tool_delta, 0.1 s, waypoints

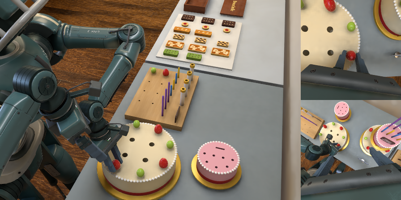R -133 572 523, 38 91 18, 43 0 -90, 110. L -109 854 668, 30 94 -18, -49 -1 -87, 29. Base. Camera 1822, 0 66 75, 100 0 0

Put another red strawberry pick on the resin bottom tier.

R500500500 L498499504500500500495 B500500500
